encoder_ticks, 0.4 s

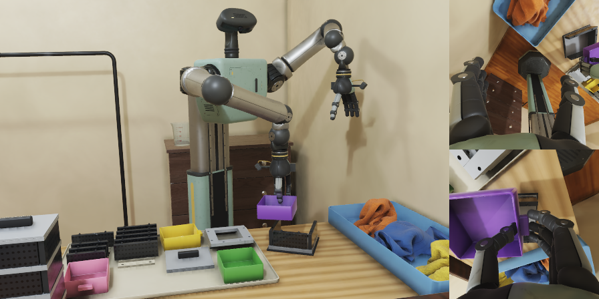R joints 87 33 -110 114 -71 -13 51, 433 -139 162, 3 -1 -100, -48 87 -2, 13, tips 0 -16 144, 23 14 147, 0 15 147, -23 13 146. L joints 138 36 -126 114 -71 32 -108, 482 203 445, 0 0 -100, 0 -100 0, 126, tips 0 76 145, 23 -74 147, 0 -74 147, -23 -74 147. Torso joints 844. Base. Camera 1373 -1314 607, -71 68 -17, 69 72 -3
3033,2419,794,3343,1241,1896,2627,13,0,-16,144,23,14,147,0,15,147,-23,13,146,3620,2452,617,3346,1246,2416,818,126,0,76,145,23,-74,147,0,-74,147,-23,-74,147,844,0,0,2048

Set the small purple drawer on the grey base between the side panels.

3015,2277,802,3214,1248,1921,2676,0,0,5,135,23,5,144,0,1,142,-23,2,142,3625,2452,619,3344,1242,2423,816,126,0,76,145,23,-74,147,0,-74,147,-23,-74,147,839,0,0,2048
